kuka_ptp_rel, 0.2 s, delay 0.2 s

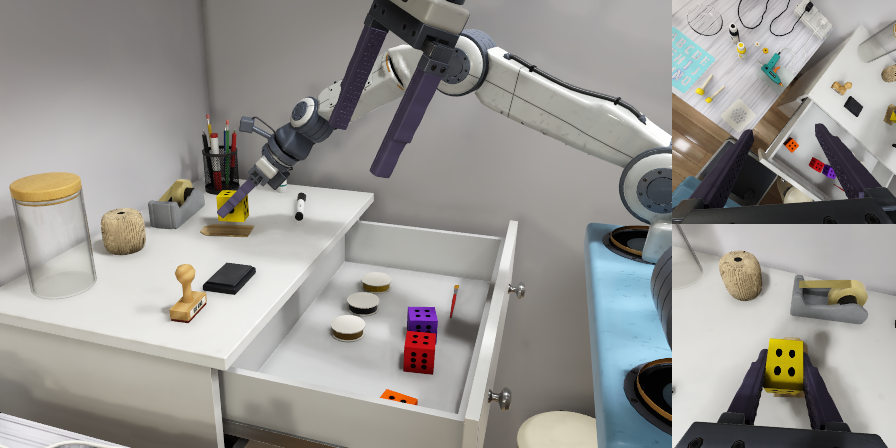R joints 11 59 61 41 23 125, 1006 -263 219, 69 13 -71, 18 -98 0, 37. L joints 2 -18 111 0 64 -136, 601 195 489, 39 1 -92, 67 -69 27, 80. Torso joints 667. Camera 443 724 622, 31 -88 -37, -95 -33 0

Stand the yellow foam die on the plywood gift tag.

R: PTP_REL {A1 0.10, A2 1.78, A3 -2.14, A4 -0.36, A5 0.34, A6 0.35}
R: GRIP(32.3)
